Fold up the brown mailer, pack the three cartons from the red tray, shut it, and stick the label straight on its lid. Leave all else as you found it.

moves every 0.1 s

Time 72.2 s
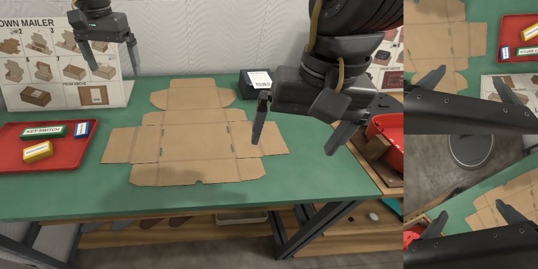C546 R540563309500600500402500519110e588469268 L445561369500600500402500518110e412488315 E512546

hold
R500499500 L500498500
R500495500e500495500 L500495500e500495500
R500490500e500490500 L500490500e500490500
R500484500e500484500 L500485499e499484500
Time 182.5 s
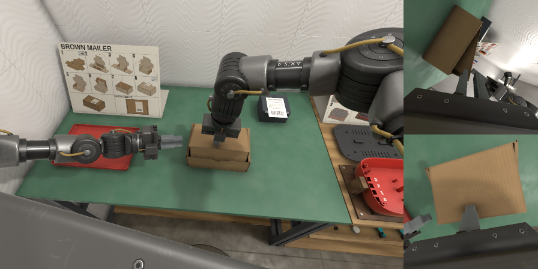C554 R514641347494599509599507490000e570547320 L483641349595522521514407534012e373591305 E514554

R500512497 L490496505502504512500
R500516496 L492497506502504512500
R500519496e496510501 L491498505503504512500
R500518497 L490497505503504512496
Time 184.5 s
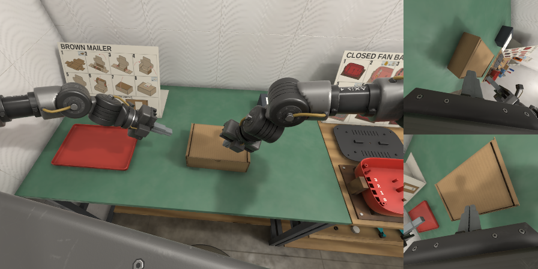C554 R523639346466587536584545471008e600555314 L475637355575565511562424519000e371572315 E514554

R533487508519523532500e586547445 L529498506501506514500
R540491509519523531508e579560430 L535498507501507517500
R550496511519523531500e567568418 L540497508501508520500
R557500513519523530505e548566417 L542496509501509521500
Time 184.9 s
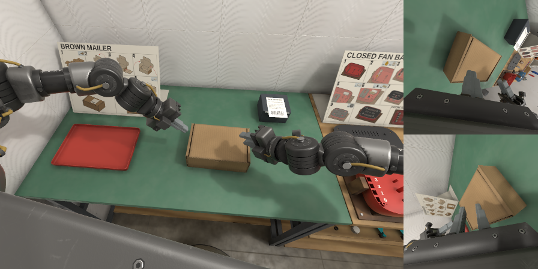C554 R539636350451556567546582466028e631577289 L489636358559581505580441512000e388568331 E514554

R562503515519523528500 L542494510501509521500
R562506517519522527500 L542495509501509521500
R557512523516518522500 L541496510501509521500
R550518530513514517500 L542495510502509522500
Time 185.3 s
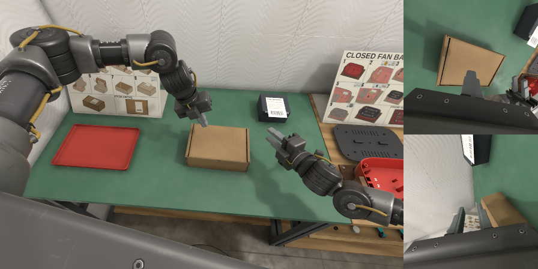C554 R562639358459523588507597478028e639596266 L506634363533594500594467500000e420559347 E514554

R542524541508508510500e485519504 L543495511502509522500e599467509
R533529547504504505503e479514518 L542495510501509520500e599462497
R525529552e474511527 L528495507501506514500e569471493
R516527547 L511497503e530486495
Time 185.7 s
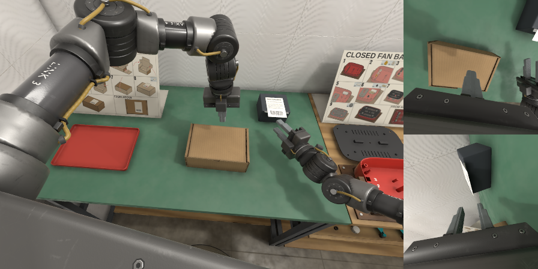C554 R574650377463515592498599483031e630603270 L519632366510599499599490490000e455546348 E514554

R507517532 Le504499499
hold
hold
hold
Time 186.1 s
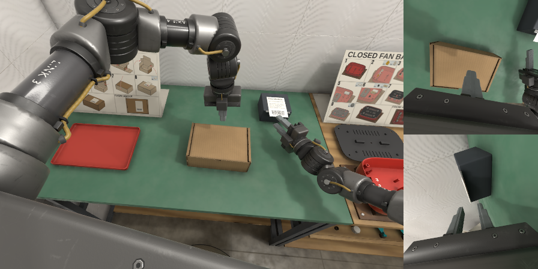C554 R576652382463515592499599483031e627604274 L520631366510599499599489490000e458545347 E514554

hold
R500501500
hold
hold
